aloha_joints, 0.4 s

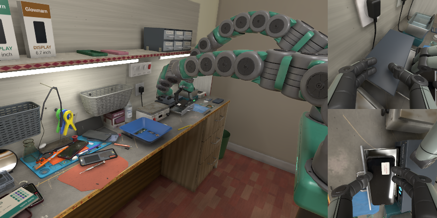R joints 9 20 1 17 4 13 -16, 778 -318 69, 22 2 -98, 97 6 22, 41, tips 0 -30 145, 12 28 146, -12 28 146. L joints -36 29 11 6 54 14 13, 876 -274 88, 39 -68 -62, -86 -50 0, 24, tips 0 21 146, 12 -20 147, -12 -20 147. Camera 217 755 485, 51 -78 -36, -83 -56 5
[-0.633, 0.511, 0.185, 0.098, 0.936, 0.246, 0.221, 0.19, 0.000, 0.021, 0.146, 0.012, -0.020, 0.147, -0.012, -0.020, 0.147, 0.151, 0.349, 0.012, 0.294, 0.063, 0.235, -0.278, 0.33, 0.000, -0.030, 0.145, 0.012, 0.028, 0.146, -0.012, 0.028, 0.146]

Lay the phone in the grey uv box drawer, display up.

[-0.635, 0.516, 0.186, 0.095, 0.947, 0.246, 0.214, 0.19, 0.000, 0.021, 0.146, 0.012, -0.020, 0.147, -0.012, -0.020, 0.147, 0.148, 0.343, 0.018, 0.314, 0.068, 0.208, -0.292, 0.21, 0.000, -0.004, 0.136, 0.012, 0.008, 0.140, -0.012, 0.009, 0.140]
